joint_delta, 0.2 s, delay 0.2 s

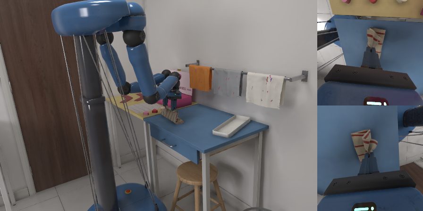R joints -29 12 93 4 -111 -53, 431 -8 884, -11 1 -99, -98 13 11, 3. L joints -13 9 98 1 -114 -84, 447 123 883, -12 1 -99, 98 -14 -12, 3. Torso joints 737. Base. Camera -519 -1444 1431, 48 83 -29, 85 -52 -7

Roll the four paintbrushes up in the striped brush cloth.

R533565370521511465501 L509570369510507503501 B500500500
